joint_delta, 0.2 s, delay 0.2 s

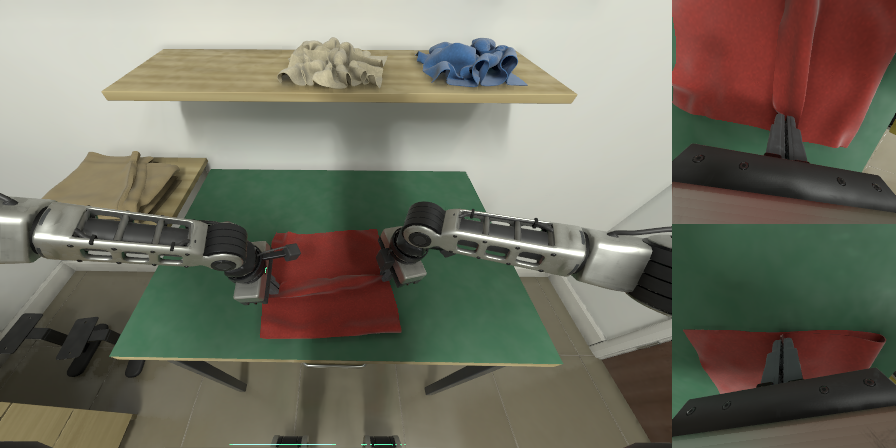R joints 55 39 -86 103 58 -70 141, 400 -117 828, 10 13 -99, -96 -27 -13, 2. L joints 75 44 -114 113 56 -54 -7, 367 142 828, 14 -14 -98, -99 -3 -14, 2. Torso joints 481. Base. Head 0 50. Camera 117 0 1350, 64 0 -77, 0 -100 0

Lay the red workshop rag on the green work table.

R502496502491504500494499 L503498501489513504485498
